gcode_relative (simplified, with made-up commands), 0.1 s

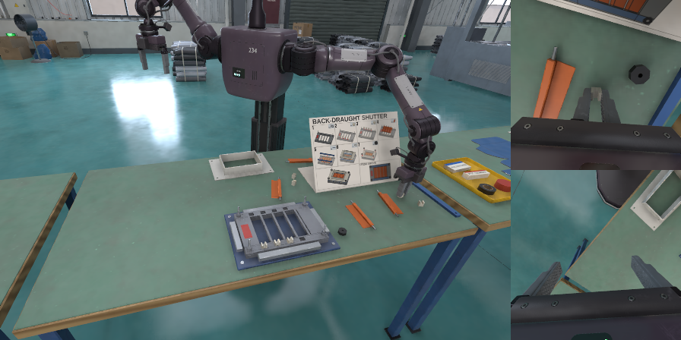R 344 -293 1213, 0 0 -100, 0 100 0, 110. L 80 706 824, 0 0 -100, -81 59 0, 15. Base. Camera 1105 599 1449, -74 -41 -54, -50 87 3

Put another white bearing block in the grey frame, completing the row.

T2 G91 G1 X9.6 Y-5.4 Z7.5 A0.0 B0.0 C0.0 S0.0
